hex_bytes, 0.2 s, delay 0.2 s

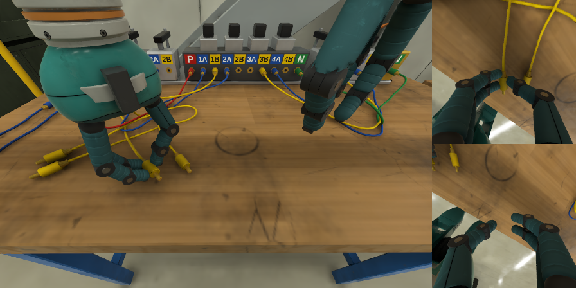R 113 82 140, 0 100 0, 78 0 62, 24, tips 0 -21 146, 12 20 146, -12 20 146. L -97 169 142, 0 100 0, 73 0 68, 6, tips 0 12 144, 12 -11 146, -12 -12 146. Base. Head 0 43. Camera 203, 0 68 73, 100 0 0

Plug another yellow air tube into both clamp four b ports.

9AC68F844800800800CE98008008008008008008008008008EC6D96FC800800800FFF800800800800800800800800800800800800800800
